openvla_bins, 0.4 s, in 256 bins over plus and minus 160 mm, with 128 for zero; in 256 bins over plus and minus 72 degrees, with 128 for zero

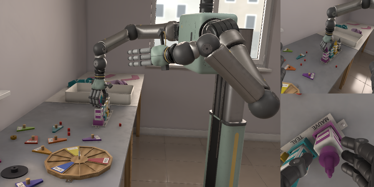R -237 56 1698, -4 97 22, -54 17 -82, 44, tips 0 -32 145, 23 29 146, 0 30 147, -23 29 147. L 29 -144 1154, -50 -6 86, 86 -12 49, 126, tips 0 76 145, 23 -74 147, 0 -74 147, -23 -74 147. Base. Camera 585, 4 -97 -23

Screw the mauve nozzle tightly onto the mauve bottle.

130 128 128 128 125 128 87 128 128 128 128 128 128 128 128 128 128 128 128 128 128 128 128 128 128 255 128 128 128 128 128 128 128 128 128 128 128 128 128 128 128
